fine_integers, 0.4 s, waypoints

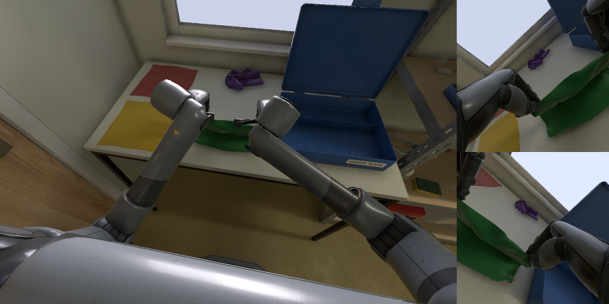R 568 -18 911, 15 1 -99, 99 7 15, 0, tips 16 37 124, 24 48 124, 6 48 125, -13 48 121. L 566 174 918, 14 -1 -99, -99 7 -14, 0, tips 16 -38 124, 24 -50 125, 6 -49 125, -13 -47 121. Base. Head 10 56. Camera 120 12 1396, 55 10 -83, 17 -99 0
56811,-1836,91050,20709,22158,1634,0,1551,3698,12377,2356,4805,12412,560,4845,12496,-1264,4792,12124,56646,17418,91767,-20776,22233,-1555,0,1623,-3756,12437,2369,-4963,12466,560,-4866,12527,-1257,-4710,12075,0,0,0,1731,9781

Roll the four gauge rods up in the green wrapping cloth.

54453,-1876,90601,20464,21898,2059,0,1958,6510,11186,2251,3340,11777,560,4048,12053,-1275,4864,12122,54020,17322,91165,-20564,22011,-1984,0,2055,-6711,11183,2184,-3237,11722,560,-3976,12060,-1235,-4765,12074,-2,0,-1,1724,9783
